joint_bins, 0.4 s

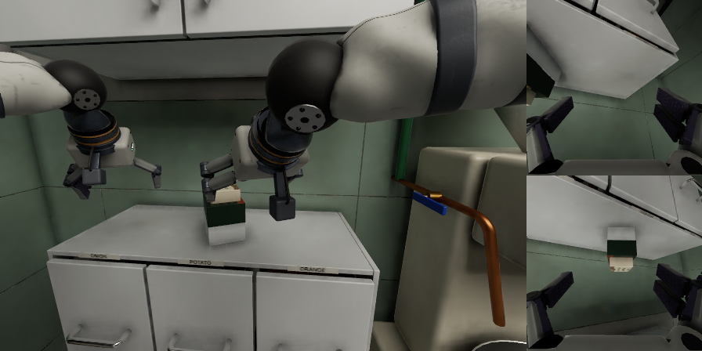R joints 157 12 69 97 -88 -49 68, 471 71 1152, 75 35 -56, -42 91 0, 120. L joints 162 40 43 84 -80 -72 55, 527 352 1124, 58 26 -78, -41 91 0, 120. Torso joints 429. Camera 113 9 1249, 97 10 -22, 10 -100 0

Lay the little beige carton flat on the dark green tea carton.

done
